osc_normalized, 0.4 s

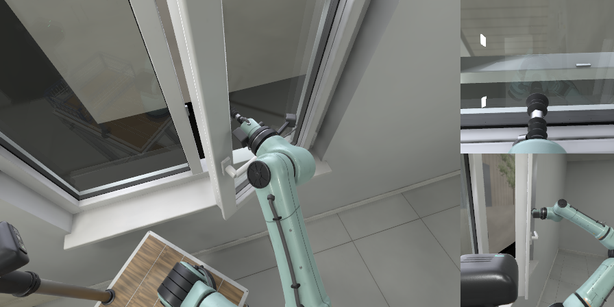R 638 -46 1550, 43 90 -2, 18 -10 -98, 0. Camera 282 -258 1987, 47 30 -83, 48 -88 -5

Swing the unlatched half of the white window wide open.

[-0.168, -0.490, -0.003, 0.002, -0.006, 0.230, 1.00]
